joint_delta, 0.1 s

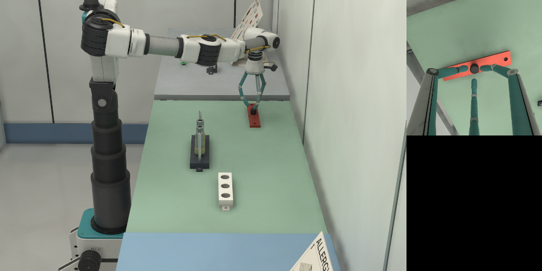R joints 79 -8 -87 41 -101 84 5, 603 172 57, 0 0 -100, -71 -70 0, 35, tips 0 -24 199, 20 12 199, -21 12 199. Torso joints 399. Base. Camera 385 -2270 1109, 0 90 -44, 100 0 0

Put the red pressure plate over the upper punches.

R493502500495499490493501t500500500i500500500m500500500 B500500500
